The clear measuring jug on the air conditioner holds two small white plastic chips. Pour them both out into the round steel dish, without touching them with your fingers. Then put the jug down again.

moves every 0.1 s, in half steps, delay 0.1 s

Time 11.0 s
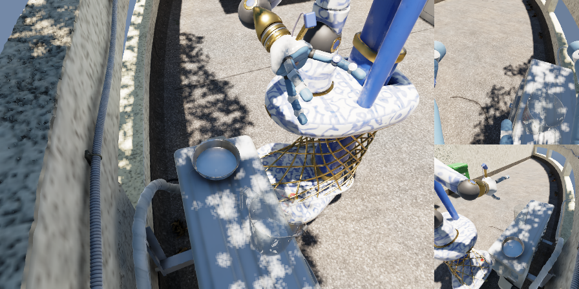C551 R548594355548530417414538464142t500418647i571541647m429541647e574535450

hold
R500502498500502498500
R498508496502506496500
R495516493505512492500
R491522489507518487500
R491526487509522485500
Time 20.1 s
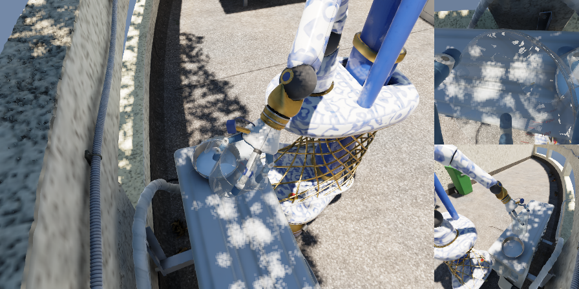C551 R506641344450580466509543590119t500435649i561535647m441533647e565541422

R451500572528496525500t499501500m527498500
R456506566528496525500t499501500
R456510564528496527500t499501500
R458512562526496526500t499501501m527497501
R460514559526496526500t499501501
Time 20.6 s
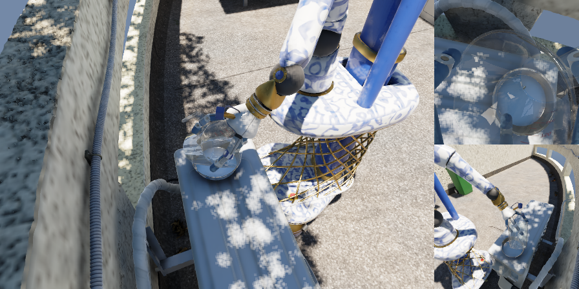C551 R492642363433573484497519598119t500435648i560535647m441534647e565541423

R465516555526496526500t499502500
R469518551526496526500t499502500e498516462
R472520546526496526500t499501500i472494501e496522453
R476520540525496528500t499501500
R481518534525496528500t499501500
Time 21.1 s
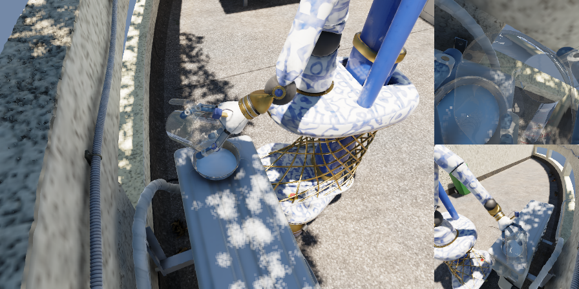C551 R482647379417556497491493599119t500435649i560535647m441534647e564545415

R487516527523496528500t499501500
R494514520523498528500t499501500
R497512512523498528500t499501500
R504510504523498528500t498501500
R510506497522500526500t498501500
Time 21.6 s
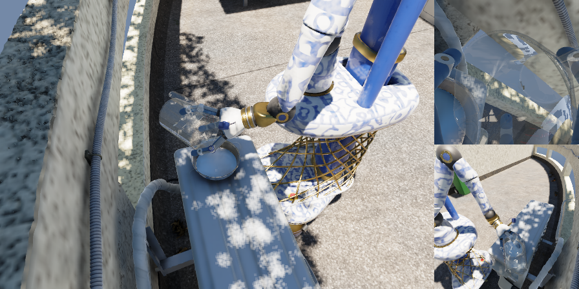C551 R478651386405532504494468595119t500435649i560535647m441534647e562555399

R513504493518500524500t498501500
R511504491516500522500t498501500
R511502491514500517500t498501500
R511500493513500515500t498501500
R509498495513500515500t498501500
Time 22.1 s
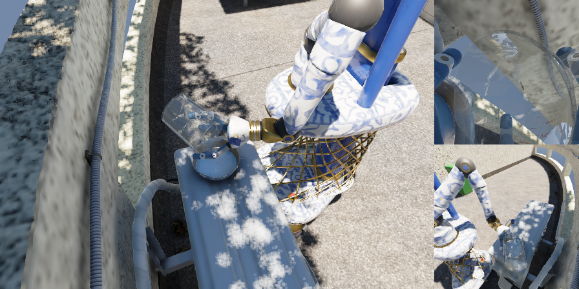C551 R481652384401510507502452588119t500435649i560535647m441534647e566568386

R509498493511500515500t498501500
R509498493511500515500t498501500
R509498493513500515500t498501500
R509500493513500515500t498501501m528497501
R511500493511500513500t498501501
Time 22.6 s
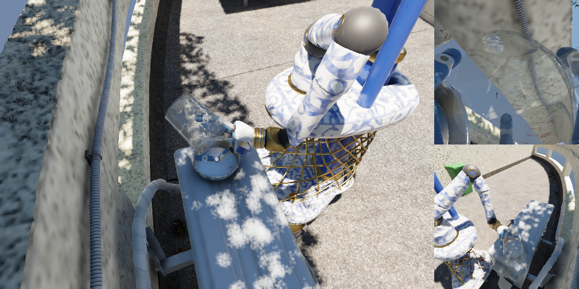C551 R483651382400495508509443582119t500435648i560535647m441534647e569577380

R509500495509500511500t498501500
R504500498505500509500t498501500
Rt498501500
R500500500t498501500
Rt498501500
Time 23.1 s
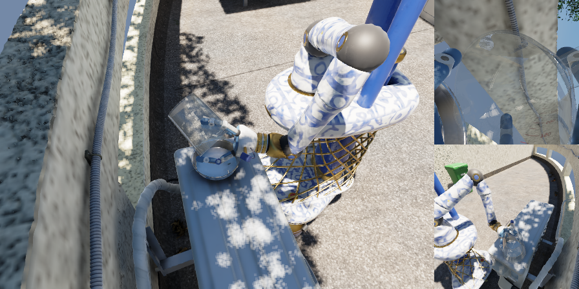C551 R485651381401485507515439578119t500435649i560535647m441534647e571583376

Rt498501500
Rt498501500
Rt498501500
Rt498501500
R498498502498500496500t498501500
R493498505493500491500t498501500
R489498509487500485500t498501500
R487498511484500478500t498501500
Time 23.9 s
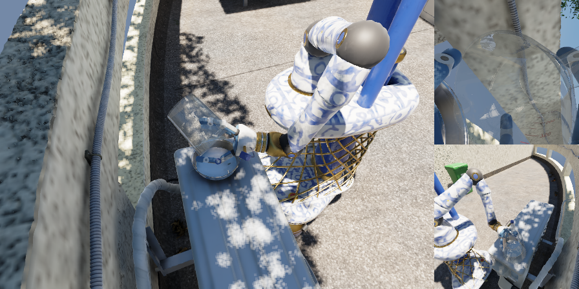C551 R484651381401489507512441580119t500435649i560535647m441534647e570580377

R485498513480500474500t498501500
R482500516477500472500t498501500
R480498516477500472500t498501500
R483494514479502470500t498501500
R487492509477502470500t498501500
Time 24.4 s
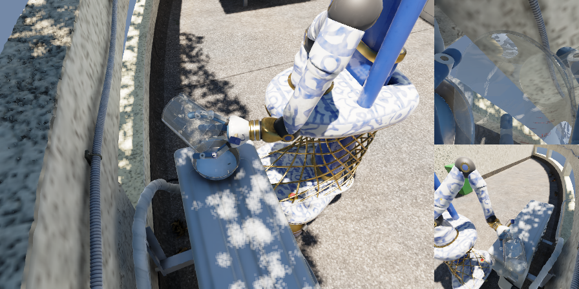C551 R479652385402517506499458591119t500435648i560535647m441534647e563562392

R492490501477502472500t498501501
R499486492477502472500t498501501
R505484484477502470500t498501500
R512482477477504472500t498501500i472493501
R517480467477504472500t498501500
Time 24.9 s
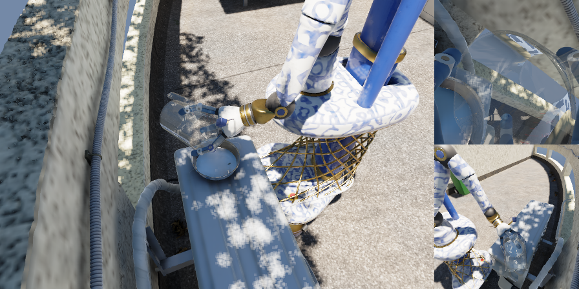C551 R479650384410543502492479597119t500435649i560535647m441534647e562550406

R524476462477502472500t498501500
R528474456477502472500t498501500
R533476449477504472500t498501500
R535478443476504474500t498501500
R540480439474502474500t498501500
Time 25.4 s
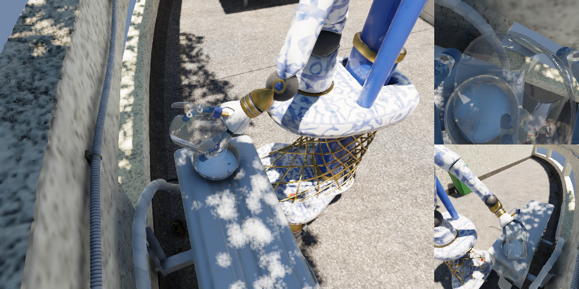C551 R486644372425565492493504600119t500435649i560535647m441534647e565542420

R544482436475502472500t498501500
R546484432475502472500t498501500i473494501
R549488430475502472500t498501500
R551494426475502472500t498501500
R553498427474504474500t498501500
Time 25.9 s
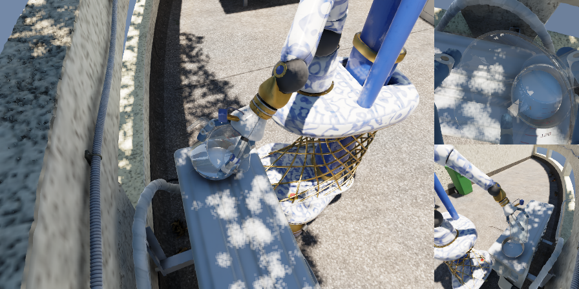C551 R501639351446580474501532595119t500435649i560535647m441534647e565541424

R553504427474504474500t498501500
R555508427474502474500t498501500
R553510427474502474500t498501500
R553510431476502474500t498501500
R546514440478502478500t498501500
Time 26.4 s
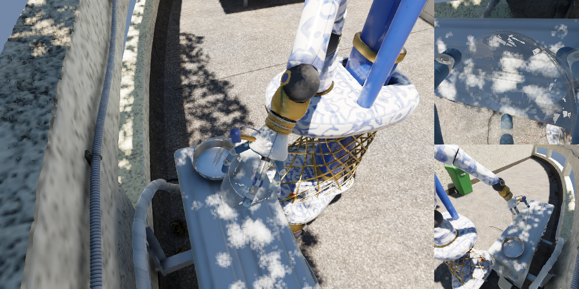C551 R514641331463582457513551585119t500435649i560535647m441535647e562543420

R537520449480502480500t498501501m528496501e474516481
R532528461483502484500t498501501e474516480
R523532470487502487500t498501500e488516475
R520534480491500491500t498501500e501516472
R513534487493500493500t498501500e507514472
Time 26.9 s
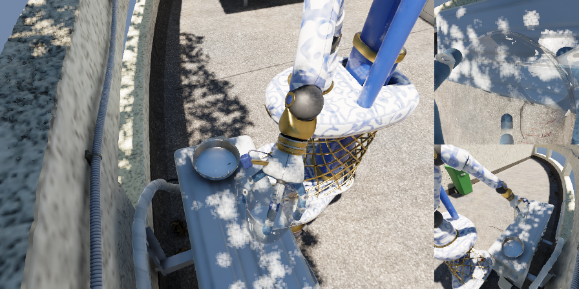C551 R525647317476579443525561575119t500435649i560535647m441535647e557547414

R507528495t498501500e508510477
R502522500t498501500
R500514502t498501500
R498510502t498501500
R500506500t498501500
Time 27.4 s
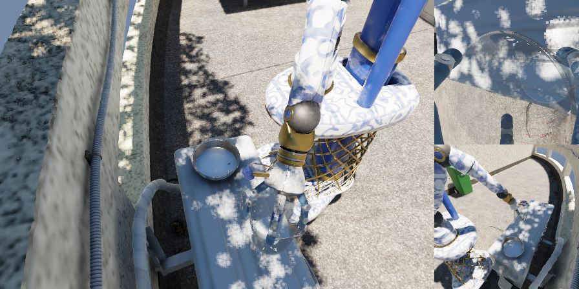C551 R527654315479578441526563573119t500435649i560535647m441535647e559550408

Rt498501500m528495501
Rt498501500m529495500
Rt498501500
Rt498501501i479496502m520493502
Rt499500500i493499501m507499501
Ri500501500m499501500
